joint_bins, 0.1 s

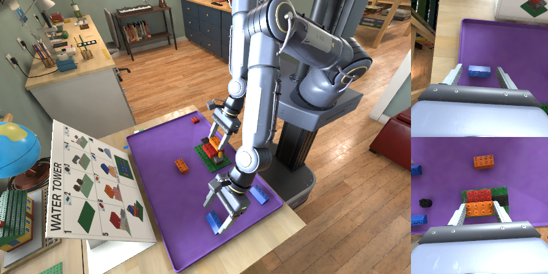R joints -46 62 -10 103 103 -25 111, 461 66 95, 46 -1 -89, 0 -100 0, 62. L joints -17 68 -53 92 104 28 83, 611 303 63, 53 -1 -85, -2 -100 0, 79. Torso joints 535. Base. Camera 726 533 625, -31 -66 -69, -87 48 -7

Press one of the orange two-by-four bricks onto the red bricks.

128 128 128 128 128 128 128 120 128 128 128 128 128 128 128 184 128 128 128 128
